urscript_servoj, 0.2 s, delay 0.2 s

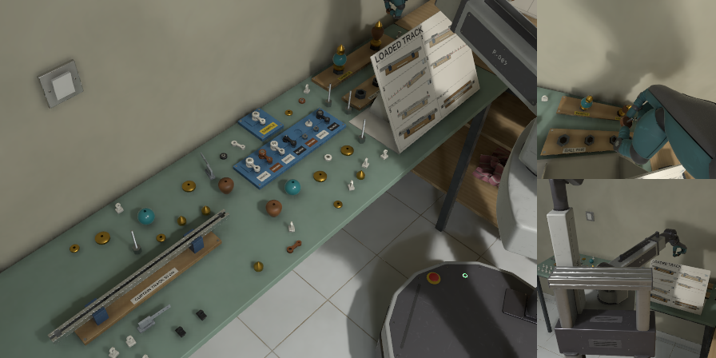R joints 40 98 59 -8 -62 13, 539 -420 286, -1 0 -100, 62 -78 -1, 3, tips 18 31 104, 18 65 105, 7 34 80, -8 30 73, -18 31 65. Torso joints 693. Base. Camera 292 1058 1203, 26 -62 -74, -92 -39 0
servoj([0.6951, 1.7080, 0.059, -0.1416, -1.0843, 0.2321])
rq_move(247)
set_thumb([0.018, 0.031, 0.104])
set_index([0.018, 0.065, 0.105])
set_middle([0.007, 0.034, 0.080])
set_ring([-0.008, 0.030, 0.073])
set_little([-0.018, 0.031, 0.065])
set_torso([0.693])
set_base([0.000, 0.000, 0.0000])

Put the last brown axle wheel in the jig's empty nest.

servoj([0.5496, 1.6958, 0.051, -0.2739, -1.1110, 0.4588])
rq_move(251)
set_thumb([0.018, 0.032, 0.103])
set_index([0.018, 0.063, 0.104])
set_little([-0.017, 0.031, 0.065])
